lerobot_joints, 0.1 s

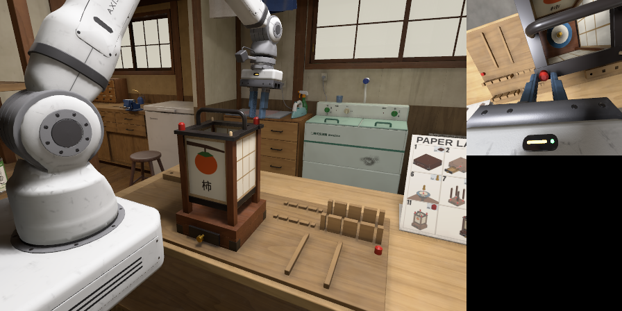R joints 11 27 95 0 67 -1, 566 -102 350, -16 3 -99, 18 98 1, 23. Torso joints 588. Base. Camera -166 -444 482, 83 48 -30, 50 -87 -2
{"j1.pos": 11.4, "j2.pos": 27.3, "j3.pos": 94.9, "j4.pos": 0.2, "j5.pos": 67.0, "j6.pos": -1.3, "grip.pos": 21, "t1.pos": 587.8, "forward.pos": 0.0, "left.pos": 0.0, "turn_left.pos": 0.0}

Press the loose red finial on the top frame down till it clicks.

{"j1.pos": 11.4, "j2.pos": 23.1, "j3.pos": 99.4, "j4.pos": 0.1, "j5.pos": 60.0, "j6.pos": -1.2, "grip.pos": 21, "t1.pos": 587.8, "forward.pos": 0.0, "left.pos": 0.0, "turn_left.pos": 0.0}
